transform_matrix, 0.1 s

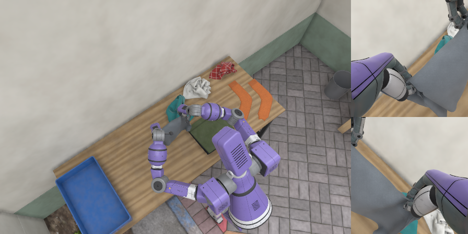R 614 6 302, 0 0 -100, 97 22 0, 0, tips 18 44 122, 20 61 126, 4 59 125, -13 53 122. L 608 213 302, -1 0 -100, -97 25 1, 0, tips 19 -43 122, 21 -60 127, 4 -56 125, -12 -51 122. Base. Camera -62 449 1983, 37 -21 -90, -58 -82 -5
right matrix: -0.224 0.975 -0.003 0.614 0.975 0.224 -0.004 0.006 -0.003 -0.004 -1.000 0.302; gripper: 0.000; thumb: 0.018 0.044 0.122; index: 0.020 0.061 0.126; middle: 0.004 0.059 0.125; ring: -0.013 0.053 0.122
left matrix: -0.255 -0.967 -0.012 0.608 -0.967 0.255 0.003 0.213 0.000 0.012 -1.000 0.302; gripper: 0.000; thumb: 0.019 -0.043 0.122; index: 0.021 -0.060 0.127; middle: 0.004 -0.056 0.125; ring: -0.012 -0.051 0.122
base: 0.000 0.000 0.000

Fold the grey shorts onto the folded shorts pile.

right matrix: -0.215 0.977 -0.004 0.619 0.977 0.215 -0.004 -0.025 -0.003 -0.004 -1.000 0.305; thumb: 0.020 0.075 0.104; index: 0.020 0.035 0.115; middle: 0.004 0.048 0.120
left matrix: -0.272 -0.962 -0.012 0.613 -0.962 0.272 0.003 0.183 0.000 0.012 -1.000 0.304; thumb: 0.020 -0.075 0.104; index: 0.019 -0.032 0.114; middle: 0.005 -0.045 0.119; ring: -0.012 -0.050 0.122
